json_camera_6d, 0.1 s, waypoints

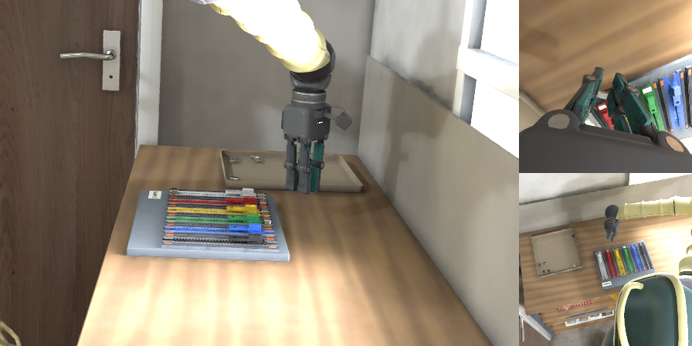R 82 15 1631, -5 96 26, -63 17 -76, 19. Base. Camera 509, 6 -96 -26
{"arm": {"position": [0.082, 0.015, 1.631], "rotation": [0.776, 0.205, -0.596, -0.628, 0.172, -0.759], "gripper": 0.019}, "base": [0.000, 0.000, 0.000]}

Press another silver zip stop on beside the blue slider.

{"arm": {"position": [0.072, 0.027, 1.582], "rotation": [0.964, 0.123, -0.236, -0.259, 0.234, -0.937], "gripper": 0.000}, "base": [0.000, 0.000, 0.000]}
